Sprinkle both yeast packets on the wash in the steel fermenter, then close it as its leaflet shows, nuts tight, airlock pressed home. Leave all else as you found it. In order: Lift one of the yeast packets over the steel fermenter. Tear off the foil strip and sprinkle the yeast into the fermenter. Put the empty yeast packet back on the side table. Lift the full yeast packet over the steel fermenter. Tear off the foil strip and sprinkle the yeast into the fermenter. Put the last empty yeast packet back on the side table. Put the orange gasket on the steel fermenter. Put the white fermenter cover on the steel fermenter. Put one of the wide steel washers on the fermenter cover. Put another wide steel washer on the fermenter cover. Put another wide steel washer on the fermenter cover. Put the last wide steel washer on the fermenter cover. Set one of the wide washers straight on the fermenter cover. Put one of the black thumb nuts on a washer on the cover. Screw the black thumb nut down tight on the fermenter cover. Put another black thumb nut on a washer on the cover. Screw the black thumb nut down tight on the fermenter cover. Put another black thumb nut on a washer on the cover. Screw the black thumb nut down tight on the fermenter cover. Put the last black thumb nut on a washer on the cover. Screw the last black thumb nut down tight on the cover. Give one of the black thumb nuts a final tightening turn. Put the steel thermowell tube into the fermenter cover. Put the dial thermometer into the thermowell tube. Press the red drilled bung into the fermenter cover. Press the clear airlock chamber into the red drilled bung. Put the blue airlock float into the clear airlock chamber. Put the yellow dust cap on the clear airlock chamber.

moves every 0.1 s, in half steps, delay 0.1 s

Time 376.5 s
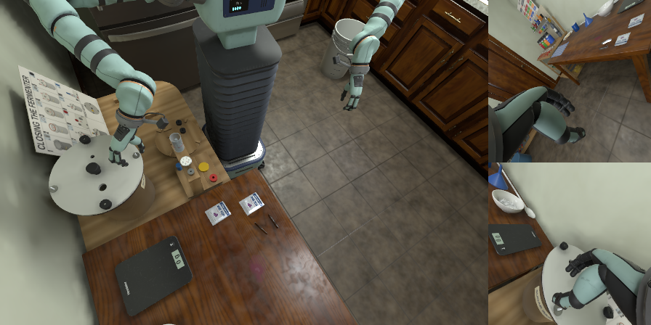C563 R433645327501600497435498424042t512512604i517567605m503567605e395573391 L612660399500600500487500599033t513483604i517439605m503438605e640580479

R529542599503468500500
R522556592503470500500
R516568587503474500500
R510574582503478500500
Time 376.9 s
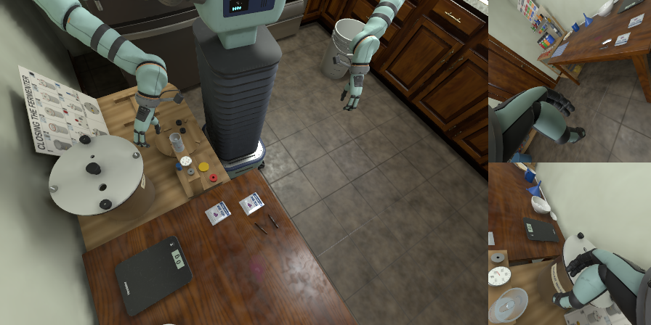C563 R440654348501600498456498410042t512512604i517567605m503567605e391572396 L612660399500600500487500599033t513483604i517439605m503438605e640580479

R508578577503480500500e501540490
R507580576503480500500
R507578576501480501500
R506578578500480500500
